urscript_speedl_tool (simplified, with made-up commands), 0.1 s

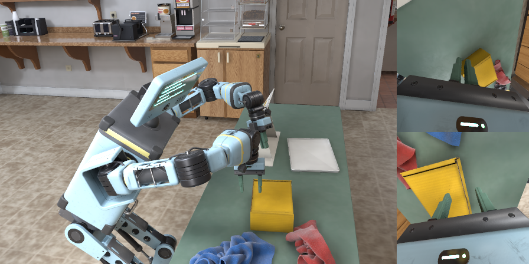R 159 813 1300, 5 100 -1, -98 5 17, 56. L 253 774 1586, 21 93 -29, 54 -36 -76, 9. Base. Camera 952, -2 40 92, 100 5 0

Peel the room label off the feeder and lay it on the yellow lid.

right: speedl(in_tool([0.208, 0.070, -0.046, 0.39, 0.02, 0.09]), a=5)
right: rq_move(154)
left: speedl(in_tool([-0.046, 0.134, 0.039, -0.16, -0.36, 1.05]), a=5)
left: rq_move(242)
set_base([0.000, 0.000, 0.00])
